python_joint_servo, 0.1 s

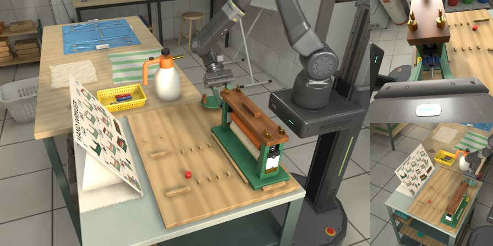R joints 21 42 96 47 74 -141, 429 -23 126, -2 77 -64, 100 3 0, 40. Torso joints 529. Base. Camera 873 911 741, -24 -79 -57, -95 30 -2
arm.servo_j([0.375, 0.729, 1.683, 0.828, 1.284, -2.452])
arm.gripper.move(0.040)
torso.move(0.529)
base.move(0.000, 0.000, 0.000)

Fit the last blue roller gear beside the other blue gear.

arm.servo_j([0.348, 0.722, 1.701, 0.846, 1.264, -2.449])
arm.gripper.move(0.031)
